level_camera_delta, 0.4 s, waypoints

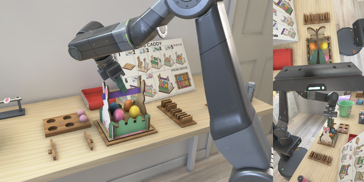R -46 322 751, 41 89 19, 42 0 -91, 5. Base. Camera 1269, 0 40 92, 100 -1 0

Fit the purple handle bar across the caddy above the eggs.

R500501500500500500517 B500500500
